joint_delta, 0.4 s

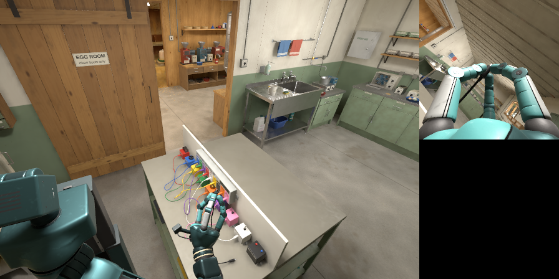R joints -52 51 102 117 -90 21, 166 458 1420, -53 60 60, 85 35 39, 10, tips 0 -14 152, 9 5 151, -13 7 152. Torso joints 648. Base. Camera 521 225 1943, -72 42 -56, 49 87 3

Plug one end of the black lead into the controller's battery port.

R541374624552471510490t500504498i498499499m504495498 B500500500
